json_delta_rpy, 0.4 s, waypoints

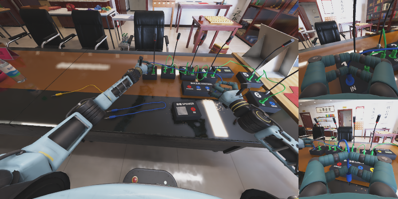R 539 -313 174, 97 22 -3, 22 -98 0, 0, tips 19 -5 109, 19 7 108, -19 8 109, -19 -8 109. L 805 69 115, 94 -32 -13, -34 -94 -11, 0, tips 19 8 107, 19 -3 107, -19 -5 110, -19 6 110. Base. Head 4 50. Camera 129 4 510, 64 5 -77, 7 -100 0

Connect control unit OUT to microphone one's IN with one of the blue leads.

{"right": {"position": {"x": 0.6, "y": 0.0, "z": -0.2}, "thumb": {"thumb_x": 0.0, "thumb_y": 4.2, "thumb_z": -3.3}, "index": {"index_x": 0.0, "index_y": -4.4, "index_z": -2.3}, "middle": {"middle_x": 0.0, "middle_y": -5.2, "middle_z": -4.1}, "ring": {"ring_x": 0.0, "ring_y": 5.4, "ring_z": -4.1}}, "left": {"position": {"x": 0.2, "y": 0.2, "z": -24.4}, "rotation": {"roll": 0.1, "pitch": 0.2, "yaw": 0.1}, "thumb": {"thumb_x": 0.0, "thumb_y": -4.9, "thumb_z": -3.9}, "index": {"index_x": 0.0, "index_y": 7.4, "index_z": -6.0}, "middle": {"middle_x": 0.0, "middle_y": 14.3, "middle_z": -11.8}, "ring": {"ring_x": 0.0, "ring_y": -13.7, "ring_z": -11.8}}, "head": {"pan": 0.2, "tilt": 0.0}}
